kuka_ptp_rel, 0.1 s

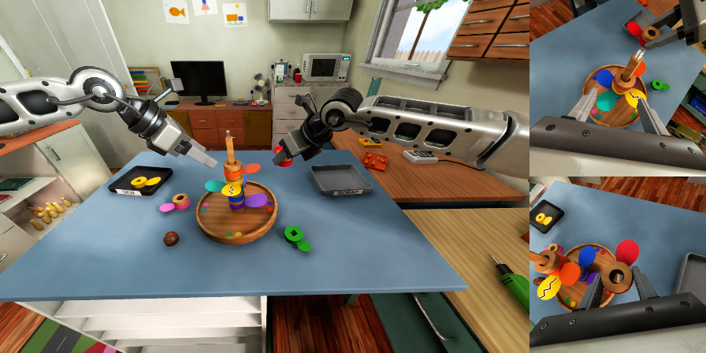R joints 97 24 -92 87 -96 53 20, 567 18 179, 44 47 -76, 73 -68 0, 49. L joints 114 68 -102 112 -74 56 -6, 479 209 218, 43 -48 -77, -74 -67 0, 71. Torso joints 361. Base. Head 8 36. Camera 126 12 429, 80 11 -59, 14 -99 0

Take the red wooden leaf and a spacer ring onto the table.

R: PTP_REL {A1 -2.46, A2 1.30, A3 -0.59, A4 -0.49, A5 -0.19, A6 -2.21, A7 -3.14}
R: GRIP(42.8)
L: PTP_REL {A1 -0.51, A2 -0.90, A3 -0.01, A4 -0.10, A5 -0.40, A6 -0.82, A7 0.52}
